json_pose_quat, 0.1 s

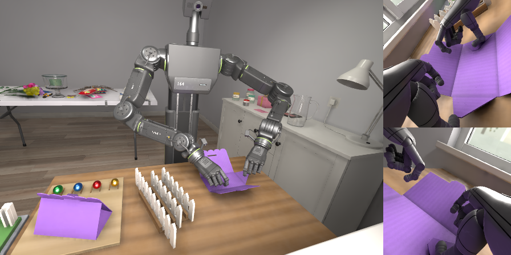R 546 22 15, 14 43 -89, 89 34 30, 31, tips 11 9 91, 13 69 92, 5 37 62, -8 34 55, -18 33 50. L 524 141 31, 3 -12 -99, -67 73 -11, 33, tips 11 -8 91, 13 -69 91, 5 -37 62, -9 -33 56, -18 -33 50. Base. Camera 1037 -229 424, -91 24 -35, 23 97 7
{"right": {"position": [0.546, 0.022, 0.015], "rotation": [0.063, -0.531, -0.815, -0.224], "gripper": 0.031, "thumb": [0.011, 0.009, 0.091], "index": [0.013, 0.069, 0.092], "middle": [0.005, 0.037, 0.062], "ring": [-0.008, 0.034, 0.055], "little": [-0.018, 0.033, 0.050]}, "left": {"position": [0.524, 0.141, 0.031], "rotation": [0.007, 0.359, -0.931, 0.064], "gripper": 0.033, "thumb": [0.011, -0.008, 0.091], "index": [0.013, -0.069, 0.091], "middle": [0.005, -0.037, 0.062], "ring": [-0.009, -0.033, 0.056], "little": [-0.018, -0.033, 0.050]}, "base": [0.000, 0.000, 0.000]}

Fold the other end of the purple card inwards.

{"right": {"position": [0.546, 0.023, 0.011], "rotation": [0.063, -0.531, -0.814, -0.228], "gripper": 0.032, "thumb": [0.013, 0.009, 0.091], "ring": [-0.008, 0.033, 0.055]}, "left": {"position": [0.529, 0.121, 0.043], "rotation": [0.024, 0.423, -0.900, 0.104], "gripper": 0.029, "thumb": [0.016, -0.011, 0.090], "middle": [0.005, -0.036, 0.063], "ring": [-0.008, -0.034, 0.055], "little": [-0.017, -0.033, 0.051]}}
